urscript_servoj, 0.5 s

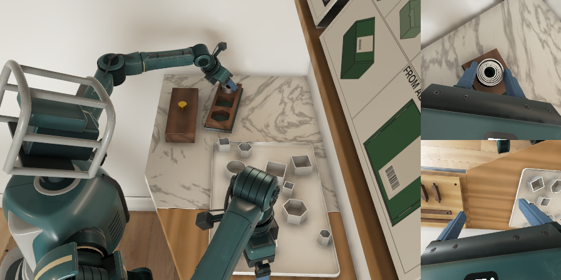R joints 144 57 -108 99 -56 113 -136, 370 -300 247, 0 0 -100, 0 100 0, 110. L joints 113 64 -119 64 87 -52 -154, 613 578 57, 57 23 -79, 38 -92 1, 54. Torso joints 266. Base. Camera 162 -763 986, 21 73 -65, 96 -27 0
servoj([2.5127, 0.9938, -1.8823, 1.7259, -0.9860, 1.9718, -2.3681]) # right
rq_move(0) # right
servoj([1.9692, 1.1121, -2.0739, 1.1212, 1.5232, -0.8996, -2.6860]) # left
rq_move(130) # left
set_torso([0.266])
set_base([0.000, 0.000, 0.0000])

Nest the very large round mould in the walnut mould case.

servoj([1.9541, 1.1152, -2.0740, 1.1266, 1.5169, -0.8839, -2.6771]) # left
rq_move(152) # left
